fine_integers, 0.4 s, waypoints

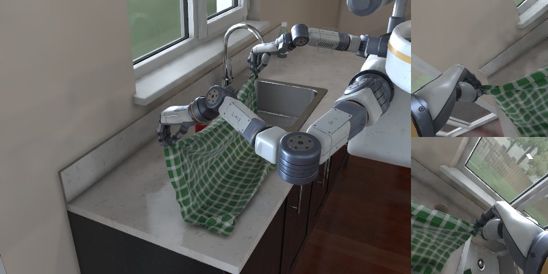R 526 -286 1192, 31 0 -95, 95 0 31, 0, tips 14 40 125, 21 51 126, 6 53 126, -13 47 122, -28 49 109. L 524 308 1189, 31 1 -95, -95 0 -31, 0, tips 16 -44 124, 17 -56 125, 4 -51 125, -12 -48 122, -28 -50 109. Camera -48 1151 1749, 43 -77 -48, -88 -47 -2
52622,-28612,119175,20543,20488,3298,0,1447,3968,12498,2143,5063,12576,588,5297,12562,-1258,4703,12180,-2755,4885,10917,52407,30850,118930,-20543,20476,-3165,0,1623,-4419,12387,1667,-5581,12491,404,-5133,12519,-1249,-4818,12186,-2798,-5019,10931

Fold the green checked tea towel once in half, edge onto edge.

58499,-28692,113381,20527,20435,3331,0,2102,8055,10150,1775,2682,11357,518,4124,11937,-1256,4752,12175,-2710,4889,10907,58246,30917,113113,-20483,20442,-3092,0,2040,-7986,10270,1998,-3565,11602,474,-4100,11984,-1246,-4843,12179,-2778,-4957,10924
